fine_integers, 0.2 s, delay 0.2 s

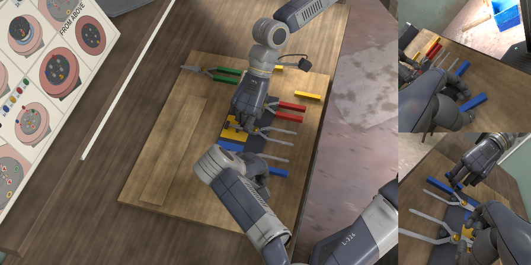R 462 -40 63, 0 -1 -100, 17 99 -1, 12, tips 17 28 107, 17 66 108, 6 44 74, -10 40 66, -21 39 60. L 419 132 34, -1 0 -100, 35 94 0, 24, tips 15 -28 125, 23 -66 125, 7 -66 126, -10 -40 66, -21 -39 59. Base. Camera 267 815 1094, 24 -59 -77, -95 -32 -5
46182,-4043,6292,-2656,-31297,132,1220,1719,2758,10665,1733,6599,10785,622,4356,7391,-950,4041,6578,-2130,3926,5958,41937,13244,3415,-5642,-30838,-39,2352,1482,-2751,12459,2345,-6594,12537,671,-6613,12566,-983,-4026,6606,-2099,-3899,5934,0,0,0

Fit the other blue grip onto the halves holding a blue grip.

46179,-4044,6275,-2654,-31298,131,1196,1727,2776,10664,1729,6632,10883,620,4361,7452,-951,4044,6581,-2109,3928,5970,41935,13219,2830,-5637,-30850,-44,2352,1499,-2745,12456,2343,-6601,12536,669,-6621,12563,-989,-4019,6582,-2106,-3909,5884,-4,5,-1
